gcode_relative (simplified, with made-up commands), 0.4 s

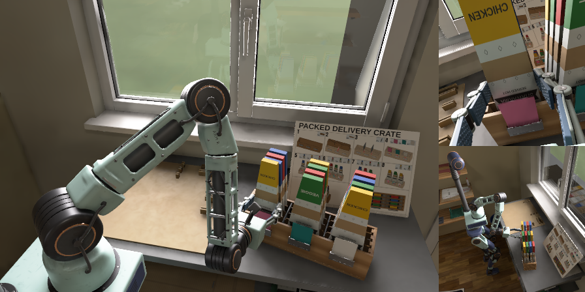R 390 -359 160, 93 -25 -25, -26 -97 0, 74. Base. Camera -342 -384 846, 82 18 -55, 21 -98 -1

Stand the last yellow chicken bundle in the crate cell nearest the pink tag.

G91 G1 X-0.1 Y0.2 Z-9.9 A0.0 B0.0 C0.0 S71.1
